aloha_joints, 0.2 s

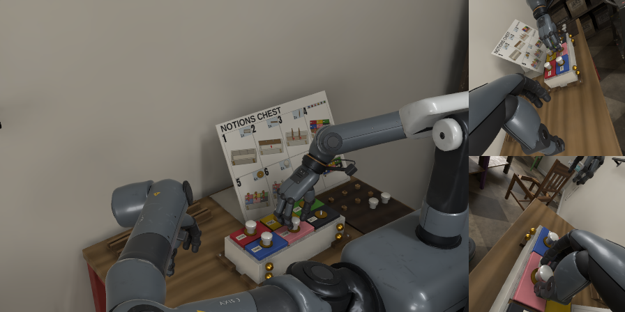R joints 91 74 -90 116 125 -45 -45, 503 -98 118, 1 0 -100, 1 100 0, 29, tips 17 24 124, 26 70 125, 6 70 125, -13 40 66. L joints 90 116 -83 136 125 -50 -28, 438 260 209, 1 0 -100, -52 85 0, 66, tips 17 -6 124, 27 -88 125, 6 -88 125, -13 -40 67. Torso joints 591. Base. Camera -333 623 936, 73 -47 -50, -54 -84 0
[1.573, 2.029, -1.446, 2.375, 2.185, -0.880, -0.489, 0.68, 0.017, -0.006, 0.124, 0.027, -0.088, 0.125, 0.006, -0.088, 0.125, -0.013, -0.040, 0.067, 1.580, 1.290, -1.578, 2.026, 2.177, -0.791, -0.783, 0.31, 0.017, 0.024, 0.124, 0.026, 0.070, 0.125, 0.006, 0.070, 0.125, -0.013, 0.040, 0.066, 0.591, 0.000, 0.000, 0.000]

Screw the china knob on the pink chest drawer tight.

[1.573, 2.028, -1.447, 2.372, 2.185, -0.881, -0.490, 0.69, 0.017, -0.006, 0.124, 0.028, -0.088, 0.125, 0.006, -0.088, 0.125, -0.013, -0.040, 0.067, 1.495, 1.139, -1.437, 1.806, 2.316, -1.137, -1.237, 0.30, 0.017, 0.025, 0.124, 0.025, 0.070, 0.125, 0.006, 0.070, 0.125, -0.013, 0.040, 0.066, 0.591, 0.000, 0.000, 0.000]
